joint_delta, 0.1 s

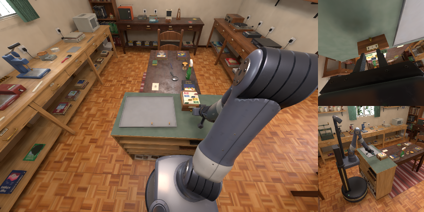R joints 22 27 123 120 16 42, 462 -104 993, 64 0 -77, 1 100 1, 34. Torso joints 578. Base. Head 1 51. Camera 16 155 1598, 62 1 -78, 2 -100 0

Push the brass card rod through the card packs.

done
